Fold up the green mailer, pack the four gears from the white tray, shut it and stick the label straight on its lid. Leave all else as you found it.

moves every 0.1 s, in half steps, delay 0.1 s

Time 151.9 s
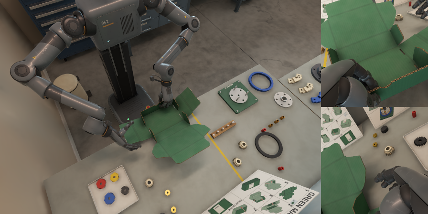C562 R473723328578539548525552418096t517482619i530610621m506612622r481612618e359655370 L506744386463593495448484584000t517454621i525441624m506438623r486437621e550684492

R497518486531518492500t500493497i501507496m500507496r499506496
R498516488529516493500t500490495i501509493m500509493r499508494
R499510492518510497500r499509494
R500504496506504500500m500505496 Lr500506498
Ri500502499
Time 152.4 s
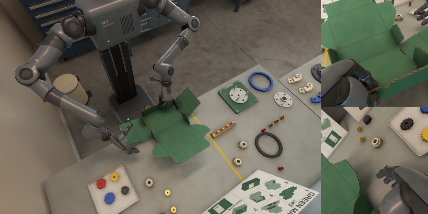C562 R472726325586524545518569430096t517470613i531621613m506623614r480622611e361661370 L506744386463593495448484584000t517454621i525441624m506438623r486437621e550684492

hold
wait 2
R498498501
R499496503
R499498503
hold
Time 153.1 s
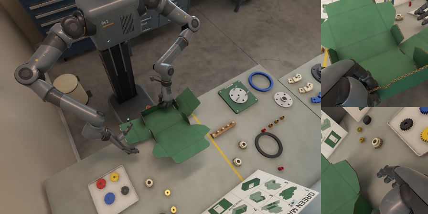C562 R472726325586524545518569429096t517470613i531623613m506623614r480624610e361660370 L506744386463593495448484584000t517454621i525441624m506438623r486437621e550684492

hold
hold
B505500500
Lt507473485 B518500500
B534500500
